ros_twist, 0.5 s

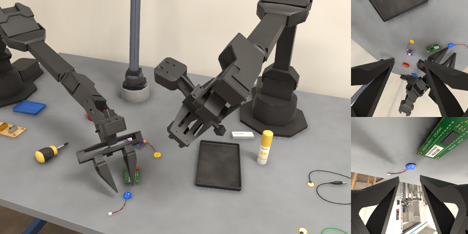R 450 95 885, 57 47 -68, -64 77 0, 36. L 389 217 1017, -49 -42 -76, 84 -45 -30, 52. Camera 906 278 1392, -82 -12 -56, -15 99 1

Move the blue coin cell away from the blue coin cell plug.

right_twist: {linear: {x: -0.001, y: 0.007, z: -0.030}, angular: {x: 0.00, y: 0.03, z: 0.01}}
right_gripper: {position: 0.036}
left_twist: {linear: {x: 0.000, y: 0.000, z: 0.000}, angular: {x: 0.00, y: 0.00, z: 0.00}}
left_gripper: {position: 0.052}
